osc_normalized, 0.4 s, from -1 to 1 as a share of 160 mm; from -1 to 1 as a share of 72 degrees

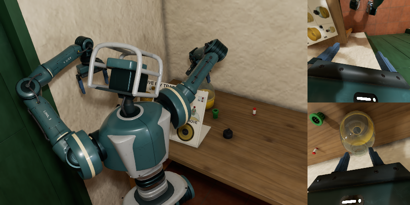R 335 -675 187, 6 -35 -94, 98 19 0, 58. L 363 -10 422, 0 0 -100, 0 100 0, 110. Base. Camera -754 377 1071, 70 -44 -56, -58 -80 -11

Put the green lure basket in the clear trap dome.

[-0.007, -0.002, 0.075, 0.000, 0.000, 0.000, -0.08, 0.000, 0.000, 0.000, 0.000, 0.000, 0.000, -1.00, 0.000, 0.000, 0.000]
